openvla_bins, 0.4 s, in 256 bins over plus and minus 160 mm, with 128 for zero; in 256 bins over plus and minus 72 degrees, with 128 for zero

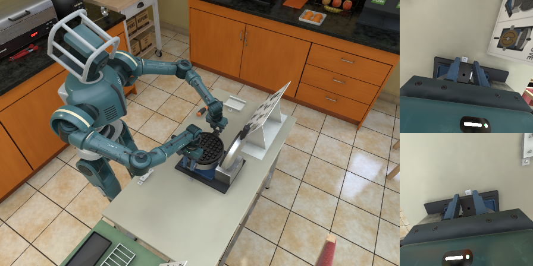R -57 165 1509, -14 81 57, -86 -38 33, 30. L 100 -22 1684, 11 49 87, 85 40 -34, 30. Base. Camera 1358, 1 -68 -74

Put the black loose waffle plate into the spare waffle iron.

129 131 130 128 128 128 0 129 131 129 128 128 128 0 128 128 128
